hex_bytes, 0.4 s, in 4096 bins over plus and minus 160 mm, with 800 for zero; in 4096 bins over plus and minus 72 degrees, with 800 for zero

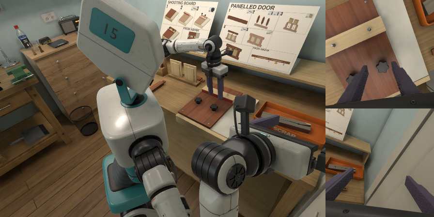R 267 324 265, 84 29 45, 53 -33 -78, 128. L 195 584 755, 8 99 -7, 51 -10 -85, 58. Base. Camera 1562, -9 65 76, 99 13 0

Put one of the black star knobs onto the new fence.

80080080080080080000073A87C87D8967E463C8B7800800800
